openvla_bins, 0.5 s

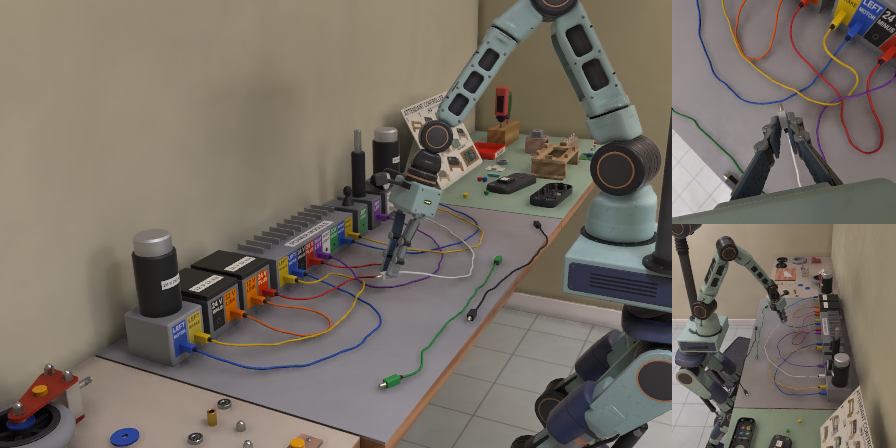R 114 86 1515, -31 94 15, -44 -28 85, 12. Base. Camera 661, -3 -94 -33

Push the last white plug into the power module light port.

103 107 186 130 198 152 1 128 128 128
